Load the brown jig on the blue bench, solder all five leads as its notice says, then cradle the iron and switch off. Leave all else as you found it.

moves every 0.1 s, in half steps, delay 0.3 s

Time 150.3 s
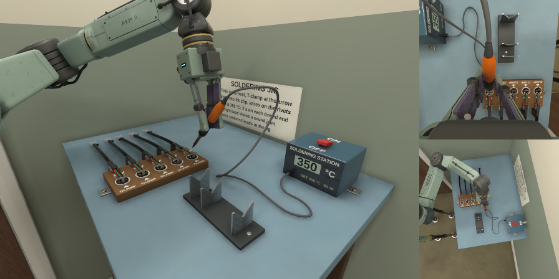C523 R500536362514597479421498439017e407506382

R513500443525506529500e594436478
R513500443525506529500e597444473
R513500443525506529500e602448464
R511500446523504528500e599456461
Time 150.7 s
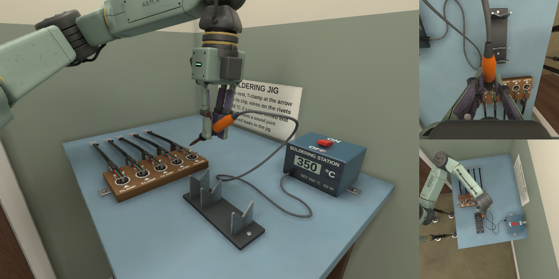C523 R502537349490599496419490442017e424492381

R512508444525502529500e603464454
R511520446526502527500
R510544455526502527500
R507564467525502524500
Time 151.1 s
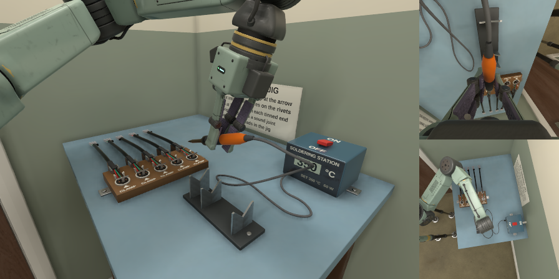C523 R505537337469594515420483443017e445481374

R503572483518502517500
R500568493510500511500e545530487
R500548500
R500530500
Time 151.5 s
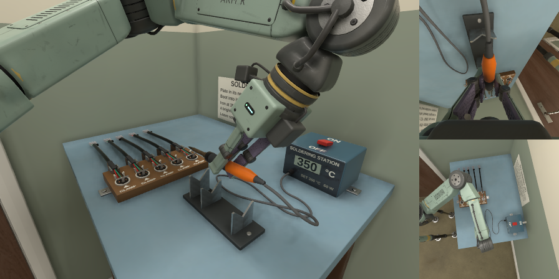C523 R506544328453583531423479440017e467480364

R500520500
R500514500
R500508500
R500502500502500501524
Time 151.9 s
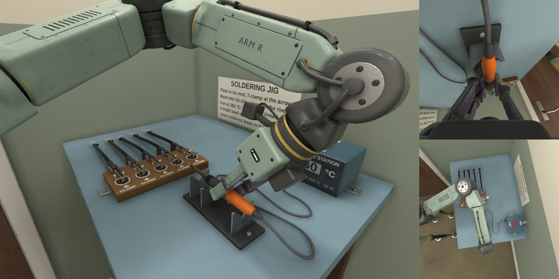C523 R507557327448577536424477439017e474486363

hold
R500502500
hold
hold
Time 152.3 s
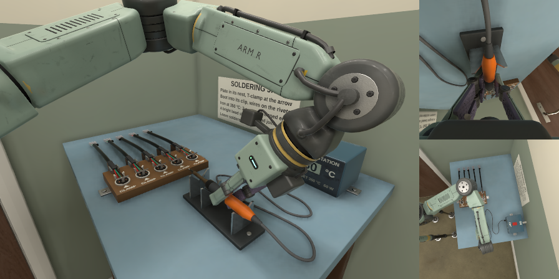C523 R507559327448577537424478439018e474487363

hold
hold
hold
R500486500
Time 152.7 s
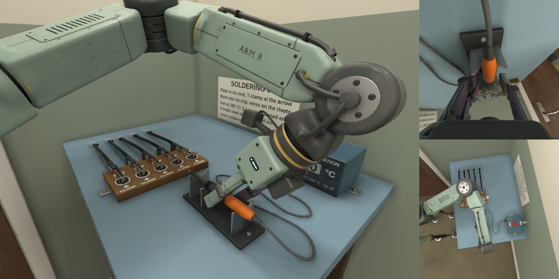C523 R507559327447577537424478439041e474487363

R500470500
R500444500e482464494
R502422501498500499500e478454490
R514412508496500495500e474450489
R531418518493500492460e472450488
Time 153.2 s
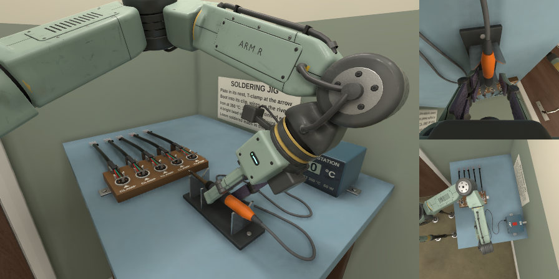C523 R507556327447577537424478439041e474486363

R560448533487500486500e480478498
R584480547481500477500e491510511
R598498557478498474500e496526519
R599504556479496472500e504530516
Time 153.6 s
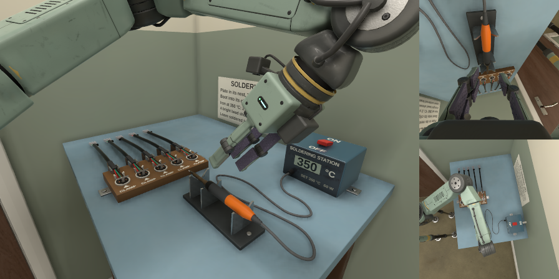C523 R510539329451580535423479440040e468475360

R599506556480496470500e507532516
R601506557481496468500e509532512
R601506557484496468500e514532508
R599506553484496468500e518532506
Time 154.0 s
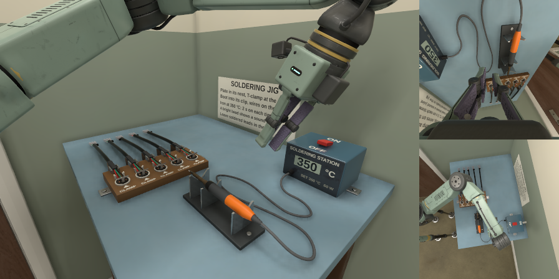C523 R526536338463590523421483441013e468479363

R594512550485494470500e519534504
R580518545487494474500e514534504
R551524528492496482500e506526506
R527526513495498488500
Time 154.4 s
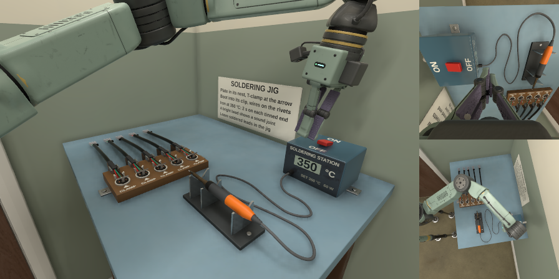C523 R550536351486599507420493440000e471486365

R509526505
R503524502
R503520499501500498500
R501518498
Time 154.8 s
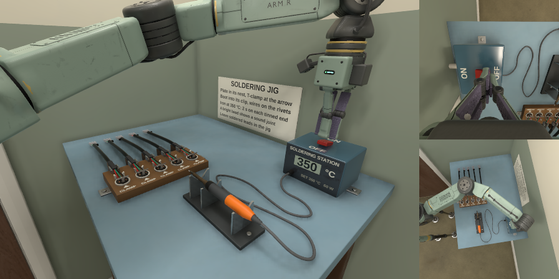C523 R562541358499600500422499437000e473491365

R502516501
hold
hold
R503498502
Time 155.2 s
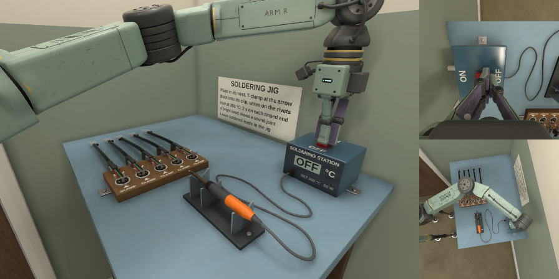C523 R562544358500600500422500437000e473493367

R500482500
R489454491e491472495
R472432477500500500540e479458497
R451440460500500500540e463462508
R439466453500500500540e453472517
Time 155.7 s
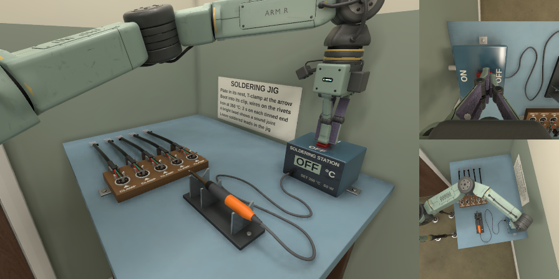C523 R562543358500600500422500437000e473493366

R449482461500500500540e460480514
R467490474499500502540
R485496486499500502538
hold
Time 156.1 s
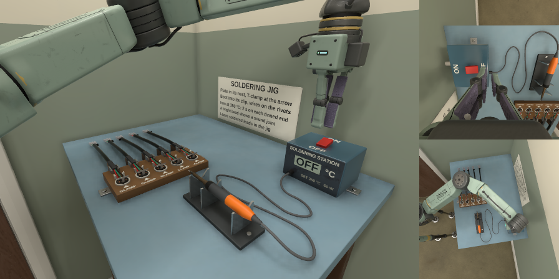C523 R553531351501600501422501437013e465485368

hold
hold
hold
hold
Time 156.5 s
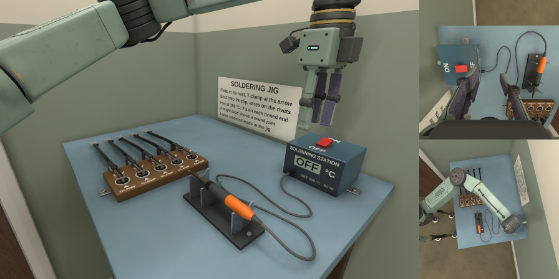C523 R549530347501600501422501437044e462483369

hold
hold
hold
hold
